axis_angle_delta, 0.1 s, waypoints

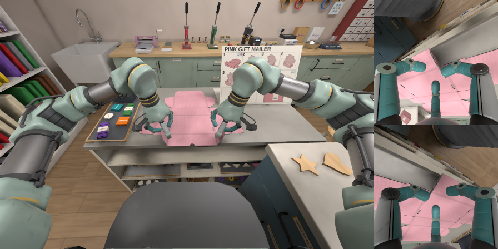R 447 -136 910, 0 18 -98, -1 98 18, 38, tips 0 -21 125, 26 15 133, -26 15 133. L 445 88 910, 1 -18 -98, -1 98 -18, 37, tips 0 20 125, 26 -15 132, -26 -15 132. Base. Head 0 45. Camera 105 -1 1293, 71 0 -71, 0 -100 0

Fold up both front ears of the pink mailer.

right position: -0.1 3.8 0.2; rotation: 0.88 0.45 0.13 0.5; gripper: 3.9; thumb: 0.0 -0.2 0.5; index: 0.0 0.0 0.0; middle: 0.0 0.0 0.0
left position: -0.1 -3.6 0.3; rotation: 0.07 0.86 0.51 0.6; gripper: 4.0; thumb: 0.0 0.5 0.6; index: 0.0 0.0 0.0; middle: 0.0 0.0 0.0
base: 0.0 -0.1 0.0
head: -0.3 -0.2
